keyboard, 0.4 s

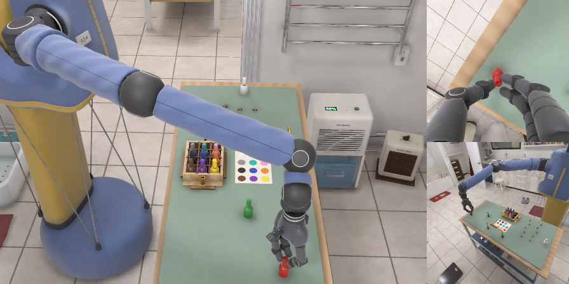R 210 1226 909, 1 100 0, -52 1 85, 8, tips 0 -16 177, 15 15 179, -15 14 178. Base. Camera 1309, 0 66 75, 100 0 0

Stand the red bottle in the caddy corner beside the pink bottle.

> x8 thumb 0 8 -4 index 0 -4 -3 middle 0 -3 -2
